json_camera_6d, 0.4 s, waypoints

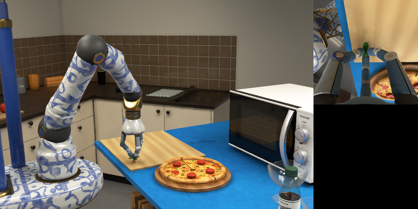R -90 197 1526, 1 97 23, 99 1 -10, 7, tips 0 -12 146, 10 6 146, -10 6 146. Base. Camera 579, -2 -97 -22
{"arm": {"position": [-0.090, 0.197, 1.526], "rotation": [0.101, -0.226, 0.969, 0.995, 0.011, -0.101], "gripper": 0.007, "thumb": [0.000, -0.012, 0.146], "index": [0.010, 0.006, 0.146], "middle": [-0.010, 0.006, 0.146]}, "base": [0.000, 0.000, 0.000]}

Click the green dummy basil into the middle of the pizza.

{"arm": {"position": [-0.091, 0.172, 1.520], "rotation": [0.101, -0.225, 0.969, 0.995, 0.012, -0.101], "gripper": 0.007, "thumb": [0.000, 0.005, 0.135], "index": [-0.012, -0.007, 0.130], "middle": [0.013, -0.007, 0.129]}, "base": [0.000, 0.000, 0.000]}
